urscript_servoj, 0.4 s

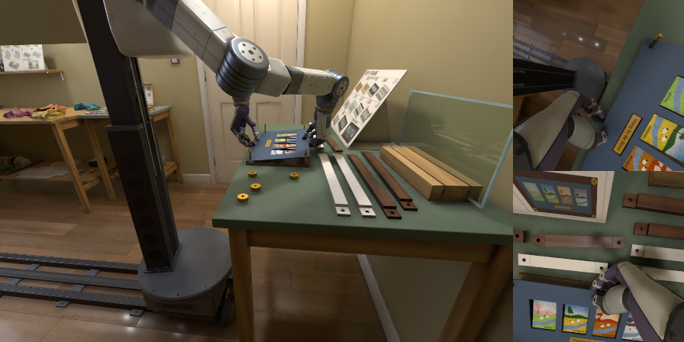R joints 44 20 -54 65 63 -83 74, 529 -68 839, -55 61 -58, 48 -34 -81, 0, tips 15 41 124, 25 56 126, 6 55 126, -10 43 56, -22 42 51. L joints 59 17 -110 110 49 -72 -117, 337 -23 828, 47 -46 -75, 59 -47 66, 20, tips 15 -29 124, 24 -64 126, 6 -64 125, -10 -41 66, -21 -39 59. Torso joints 809. Base. Camera 299 -889 1078, 5 92 -40, 100 -6 -3
servoj([0.7595, 0.3451, -0.9440, 1.1358, 1.1065, -1.4424, 1.2946]) # right
rq_move(255) # right
set_thumb([0.015, 0.041, 0.124]) # right
set_index([0.025, 0.056, 0.126]) # right
set_middle([0.006, 0.055, 0.126]) # right
set_ring([-0.010, 0.043, 0.056]) # right
set_little([-0.022, 0.042, 0.051]) # right
servoj([1.0380, 0.2998, -1.9231, 1.9189, 0.8519, -1.2501, -2.0428]) # left
rq_move(201) # left
set_thumb([0.015, -0.029, 0.124]) # left
set_index([0.024, -0.064, 0.126]) # left
set_middle([0.006, -0.064, 0.125]) # left
set_ring([-0.010, -0.041, 0.066]) # left
set_little([-0.021, -0.039, 0.059]) # left
set_torso([0.809])
set_base([0.000, 0.000, 0.0000])

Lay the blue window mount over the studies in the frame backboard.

servoj([0.7578, 0.3817, -1.0246, 1.2958, 0.9589, -1.4104, 1.4645]) # right
rq_move(186) # right
set_thumb([0.015, 0.025, 0.124]) # right
set_index([0.025, 0.069, 0.125]) # right
set_middle([0.006, 0.067, 0.125]) # right
set_ring([-0.010, 0.041, 0.062]) # right
set_little([-0.022, 0.041, 0.054]) # right
servoj([1.0377, 0.3002, -1.9230, 1.9186, 0.8519, -1.2492, -2.0434]) # left
rq_move(200) # left
set_middle([0.006, -0.065, 0.125]) # left
set_little([-0.021, -0.039, 0.058]) # left
